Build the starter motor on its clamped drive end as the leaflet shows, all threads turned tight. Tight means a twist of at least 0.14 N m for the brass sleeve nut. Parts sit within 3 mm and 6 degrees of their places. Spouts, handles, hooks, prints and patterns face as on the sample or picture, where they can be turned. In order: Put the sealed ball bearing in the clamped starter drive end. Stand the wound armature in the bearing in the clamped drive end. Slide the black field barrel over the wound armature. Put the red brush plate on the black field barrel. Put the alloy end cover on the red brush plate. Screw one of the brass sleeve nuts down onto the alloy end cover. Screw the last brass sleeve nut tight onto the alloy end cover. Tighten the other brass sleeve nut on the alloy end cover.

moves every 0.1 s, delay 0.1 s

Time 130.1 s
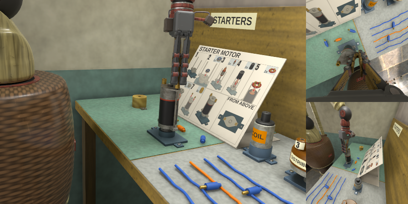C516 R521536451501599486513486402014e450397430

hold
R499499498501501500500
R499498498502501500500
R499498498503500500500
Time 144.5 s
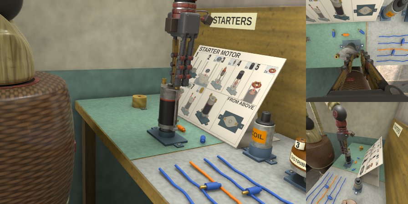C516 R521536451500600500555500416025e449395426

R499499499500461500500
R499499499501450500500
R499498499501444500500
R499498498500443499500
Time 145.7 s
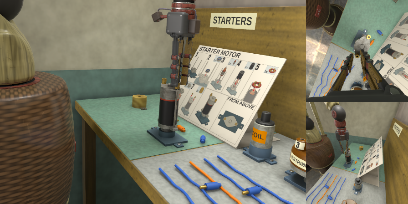C516 R521536450501600501533499594025e448394425

R500499499500442500500
R500499499500442500500
R500498499500443500500
R500498499500443500500
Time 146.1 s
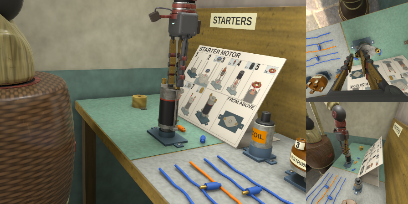C516 R521536450500600501454499589025e449394425

R500498499501443499500
R500499499501442499500
R499499499500442500500
R499499499500442500500
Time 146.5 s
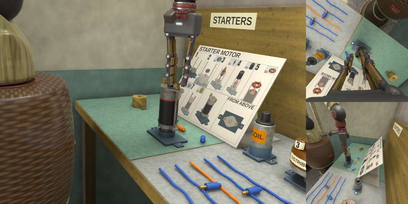C516 R521536450500600501404500527025e449394425

R500498500500443500500
R500498500500443499500
R500498500500443499500
R499499499501442500500
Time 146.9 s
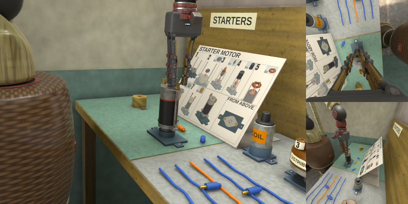C516 R521536450500600500419500441025e449394426

R499499499501442500500
R499499499500444500500
R499498500500454500500
R499498500500466500483
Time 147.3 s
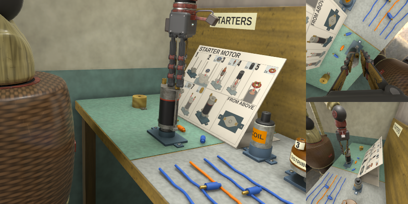C516 R521536451500600500478500403025e449394426

R499499499500481500500
R499499499
hold
hold
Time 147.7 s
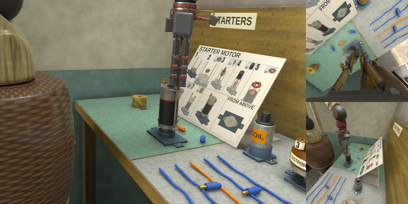C516 R521536451500600500489500401013e450394426

hold
R499498498501502500500
R499498498500511500500
R499498499500523500490
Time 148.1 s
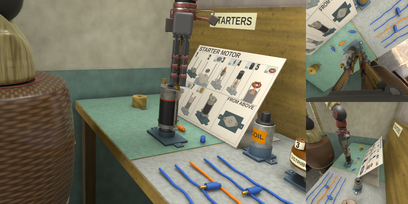C516 R521536451500600501483501401012e449394426

R499498498500539500500
R499498498500550500500
R499498498499556500500
R499498498499557500500
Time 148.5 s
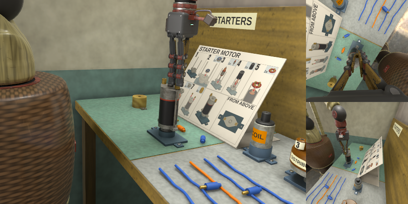C516 R521536451500600501421501439011e449394426

R499498498500558500500
R499498498500558501500
R498498499500558501500
R498498499500557501500
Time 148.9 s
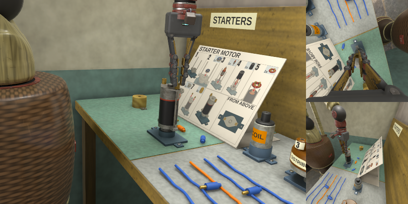C516 R521536450501600501401500516011e449394425

R498498499500557501500
R498498499500558501500
R498498499500558501500
R498498500500557501500
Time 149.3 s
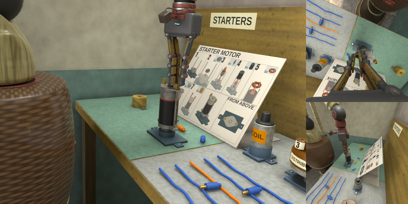C516 R521536450501600501443500582011e449394425

R498498500500557501500
R498498500500558500500
R499498500500558500500
R499498500500558500500
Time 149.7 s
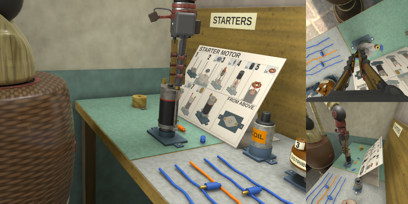C516 R521536450501600500511499599011e449394426

R499499500500557500500
R499499500500557500500
R499499500500558500500
R500499500500558500500
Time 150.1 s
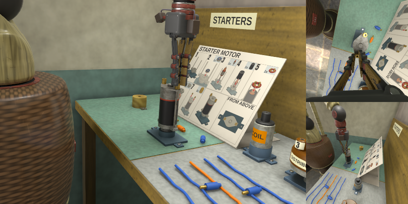C516 R521536450501600500580499561011e449394426

R500499500500557500500
R500499500500557500500
R500499500500558500500
R500499500500558500500
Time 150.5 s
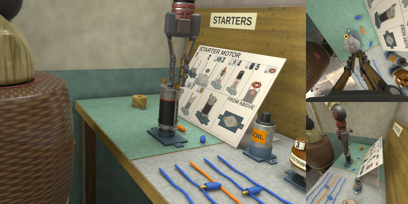C516 R521536451500600500597500474011e449394426

R500499499500558500500
R500499499500556500500
R500499499500546500500
R500499499500534500500
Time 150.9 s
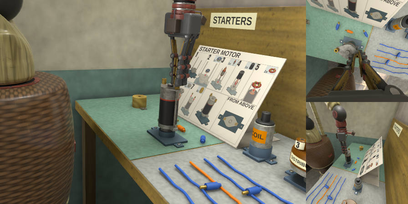C516 R521536451500600500561500421011e450394426

R500499499500519500500
hold
hold
hold
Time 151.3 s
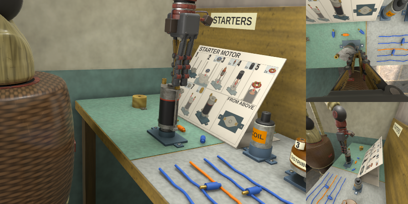C516 R521536451500600500546500411011e450394426

R500499499500500500514
hold
hold
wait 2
R498498499500498500500
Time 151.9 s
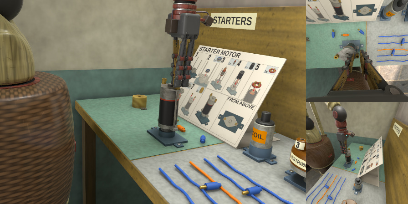C516 R521537451500600500546500411025e450394426

R498498499500489500500
R499498499500477500500
R499498499500461500500
R499499499501449500500
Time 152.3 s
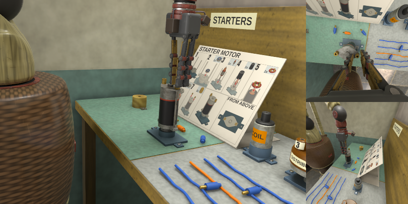C516 R521536451500600500571500430025e450394426

R499499499501443500500
R499499499500442500500
R499498499500442500500
R499498499500442500500
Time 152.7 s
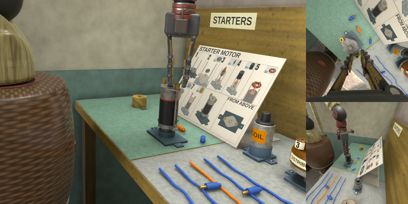C516 R521537451500600500600500503025e449394426

R499499499501442500500
R499499499501441500500
R499499498500442500500
R500498498500442500500
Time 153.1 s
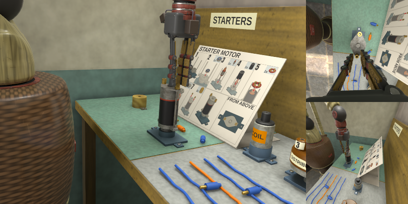C516 R521537451500600500558500582025e449394426

R500498499500442500500
R500498499501442500500
R499499499501442500500
R499499499500441500500
